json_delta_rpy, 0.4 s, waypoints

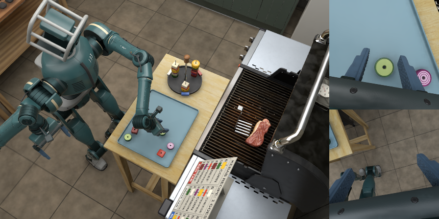R 303 -361 285, 29 -1 -96, 0 -100 1, 110. L 554 46 59, 23 53 -82, 92 -40 0, 51. Base. Camera 943 -515 1453, -27 40 -87, 83 56 0

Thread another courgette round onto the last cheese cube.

{"right": {"position": {"x": 0.2, "y": -0.1, "z": 0.0}, "rotation": {"roll": 0.1, "pitch": 0.0, "yaw": 0.0}}, "left": {"position": {"x": 2.4, "y": -12.8, "z": -3.0}, "rotation": {"roll": -0.1, "pitch": -0.5, "yaw": -1.0}}}
